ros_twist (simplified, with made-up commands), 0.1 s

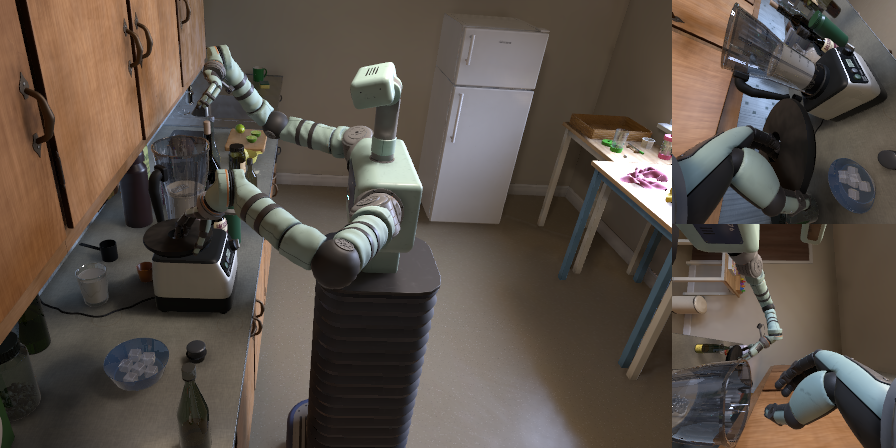R 498 -114 576, 47 60 -65, -48 79 37, 20, tips 12 23 105, 18 56 105, 3 56 105. L 462 294 380, 28 24 -93, -65 76 0, 49, tips 12 -8 104, 18 -68 105, 4 -71 105. Base. Camera 212 1310 1036, -7 -86 -50, -100 4 7

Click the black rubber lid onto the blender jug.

right_twist: {linear: {x: 0.000, y: 0.000, z: 0.000}, angular: {x: 0.00, y: 0.00, z: 0.00}}
right_gripper: {position: 0.019}
right_thumb: {thumb_x: 0.000, thumb_y: 0.000, thumb_z: 0.000}
right_index: {index_x: 0.000, index_y: 0.000, index_z: 0.000}
right_middle: {middle_x: 0.000, middle_y: 0.000, middle_z: 0.000}
left_twist: {linear: {x: 0.055, y: -0.094, z: 0.213}, angular: {x: 0.00, y: 0.00, z: 0.00}}
left_gripper: {position: 0.034}
left_thumb: {thumb_x: 0.000, thumb_y: 0.000, thumb_z: 0.000}
left_index: {index_x: 0.000, index_y: 0.000, index_z: 0.000}
left_middle: {middle_x: 0.000, middle_y: 0.000, middle_z: 0.000}
cmd_vel: {linear: {x: 0.000, y: 0.000}, angular: {z: 0.00}}
